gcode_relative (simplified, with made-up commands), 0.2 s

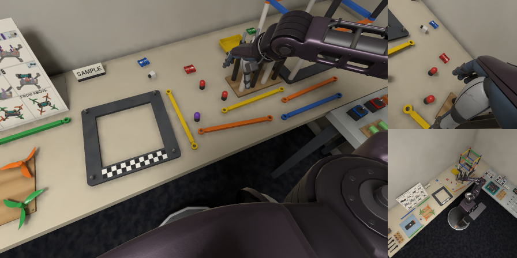R 440 -299 938, 0 0 -100, 99 16 0, 81, tips 13 -10 103, 18 89 104, 3 90 105, -11 90 102, -24 88 86. Base. Head -23 60. Camera 111 -29 1341, 45 -19 -87, -39 -92 0

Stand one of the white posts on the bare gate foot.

G91 G1 X0.1 Y0.0 Z-5.3
